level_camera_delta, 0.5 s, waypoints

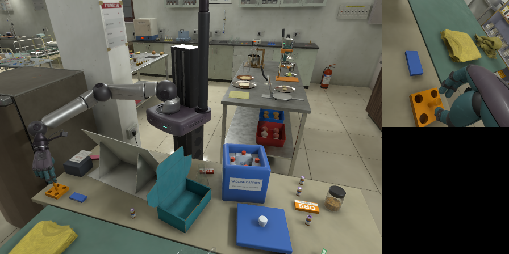R -645 708 833, 1 100 0, 41 0 -91, 24, tips 15 27 124, 24 66 125, 6 67 125, -10 40 66, -22 39 60. Base. Camera 793, -1 47 88, 100 1 0

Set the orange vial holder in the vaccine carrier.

R501523497500500500495t500504500i500496500m500495500r500500500l500500499 B500500500
